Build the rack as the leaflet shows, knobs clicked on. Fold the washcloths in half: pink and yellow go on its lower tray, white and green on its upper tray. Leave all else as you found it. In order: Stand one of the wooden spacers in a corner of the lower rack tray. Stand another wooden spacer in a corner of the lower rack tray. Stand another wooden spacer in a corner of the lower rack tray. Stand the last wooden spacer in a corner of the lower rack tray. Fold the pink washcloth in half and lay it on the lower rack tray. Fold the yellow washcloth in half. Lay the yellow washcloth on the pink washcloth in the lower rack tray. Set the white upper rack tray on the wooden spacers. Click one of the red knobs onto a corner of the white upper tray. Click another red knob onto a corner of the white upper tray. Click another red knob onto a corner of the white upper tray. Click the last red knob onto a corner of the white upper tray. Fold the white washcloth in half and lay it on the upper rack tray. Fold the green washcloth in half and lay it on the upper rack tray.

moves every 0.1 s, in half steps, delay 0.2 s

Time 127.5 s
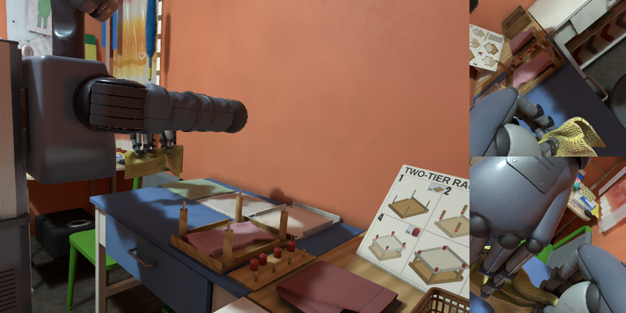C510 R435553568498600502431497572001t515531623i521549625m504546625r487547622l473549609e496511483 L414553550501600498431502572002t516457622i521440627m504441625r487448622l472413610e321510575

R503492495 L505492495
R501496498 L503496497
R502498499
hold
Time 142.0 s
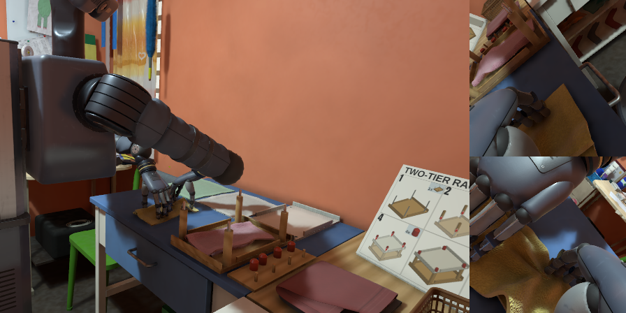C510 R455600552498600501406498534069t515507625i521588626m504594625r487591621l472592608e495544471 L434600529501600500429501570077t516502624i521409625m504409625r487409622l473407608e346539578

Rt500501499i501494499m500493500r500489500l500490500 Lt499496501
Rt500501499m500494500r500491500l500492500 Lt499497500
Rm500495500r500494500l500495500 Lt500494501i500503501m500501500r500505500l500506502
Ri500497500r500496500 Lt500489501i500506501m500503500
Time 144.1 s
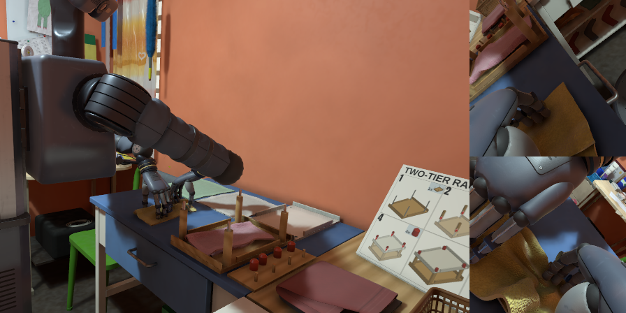C510 R455600552498600501406498534048t515516624i521577625m504580625r488573621l473575609e495545471 L433600529498600502429497570074t515499624i521409625m504410625r488408622l472406608e348539578

L505504497t500501500i500493499m500491500r500497500l500498499
L505506497m500491501r500498500
L505506495t500503500i500495499m500488500r500497500l499495498
L505506495t500501501i500497500m499489501r500499500l499496499
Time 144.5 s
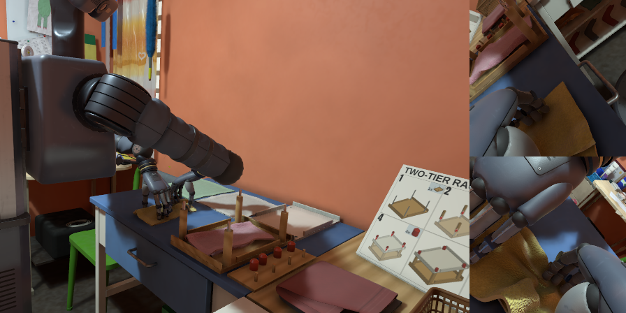C510 R455600552498600501406498534048t515516624i521577625m504580625r488573621l473574609e495545471 L434600529498600502429497570081t515501624i521402625m504407625r488406622l473407608e348539578

Rm500499500 L507506494t500504501i500495500m499484500r500496500l499495498
L507504494t500502500i500498500m499485500r500499500l500498499
L507506494t500505499i500496499m499481499r500496500l500497498
L507506494t501505499i499496499m500481498r500496500l500497498
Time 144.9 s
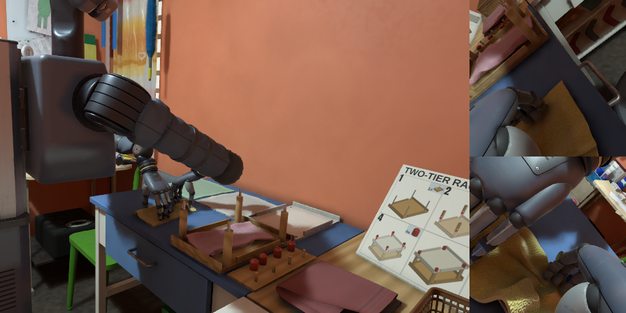C510 R455600552498600500406498534048t515516624i521577625m504580625r488573621l473574609e495545471 L434600528498600501429498570085t515504624i521399625m504407625r488403622l472403606e349539578

L505504495t501505499m500480498r500495500
Rt500501500 L507504494t500501500l500498499
Lt500501500i500501500m500486497r500497500l500498499
L505504495t500501500i501500500m500487497r500496500l500497499
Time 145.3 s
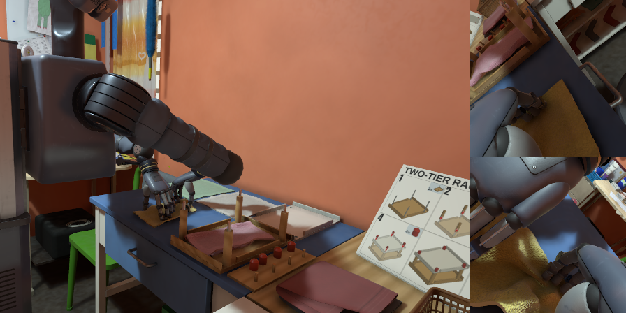C510 R455600552498600500406498534048t515516624i521577625m504580625r488573621l473574609e495545471 L435600527498600501429498570096t515510624i521393624m504394625r488398622l472399604e350540578

Rr500499500 L505504495i501500500
L505504497t500501500m500495499
L505504497i501501500m500497499
L503504497m500499499
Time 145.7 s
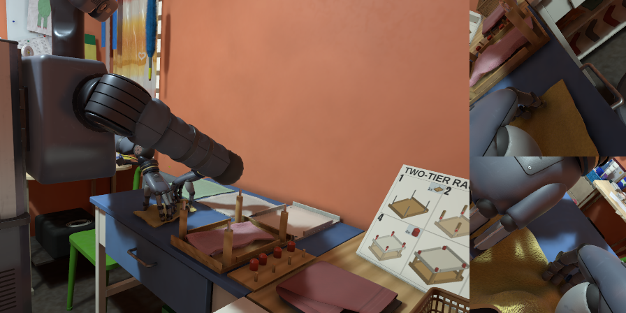C510 R455600552498600500406498534047t515516624i521577625m504580625r488573621l473574609e495545471 L436601526498600501429497570096t515512623i521393624m504385624r487393622l472396602e351540578

Rm500499500 Lm500500499
Lm500501500
Lm500502501
Lt499498500i500502500m500503501
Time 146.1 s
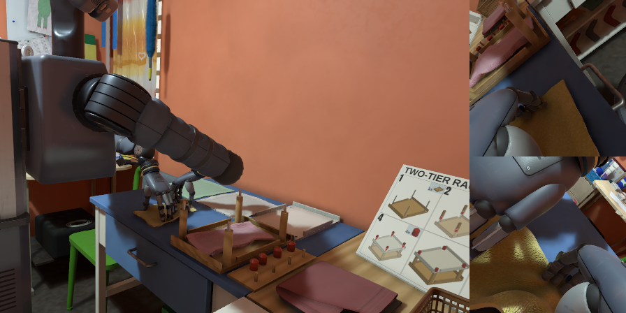C510 R455600552498600501406498534047t515516624i521577625m504579625r488572621l473574609e495545471 L436601526498600501429498570096t515513623i521394624m504387623r487393622l472396602e351541578

Lt499498501i500503501m500504502
Li500504502m500505502
Li500506502m500506502
Ri500499500 Li500507502m500506502
Lm500507501
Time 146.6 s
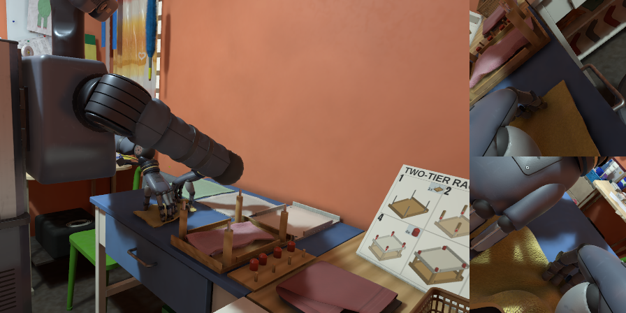C510 R455600552498600501406498534047t515516624i521577625m504579625r488572621l473574609e495545471 L436601526498600501429498570096t515513623i521395624m504388624r487393622l472396602e351541578

Li500505501m500507501
Rm500499500 Lt500498500i500505501m500508501
Li500505501
Lt501498500i500505501m500507501
Li500506501m500507501
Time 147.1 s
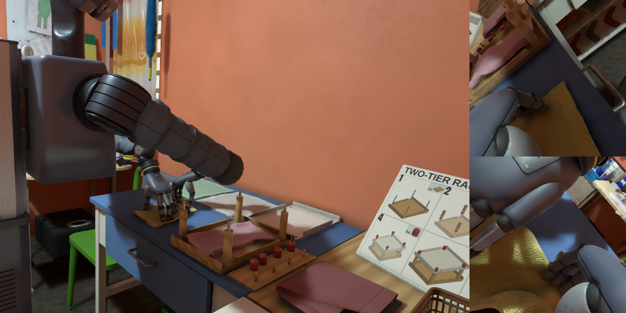C510 R455600552498600501406498534047t515516624i521577625m504579625r488572621l473574609e495545471 L437600526498600501429498570096t515512623i521400625m504392625r487393622l472396602e351541578

Lt501498501
Lt500498501i500506502m500507502
Lt500497501
Li500506502m501506502
Lt500497500i500505501
Li500504500
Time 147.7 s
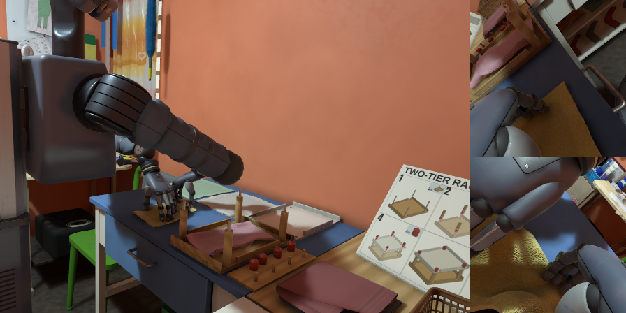C510 R455600552498600501406498534046t515516624i521577625m504579625r488572621l473574609e495545471 L437600526498600501429498570096t515511623i521402627m504394625r487393622l472396602e351541577

Li500502500
Li500501500m501505500
hold
hold
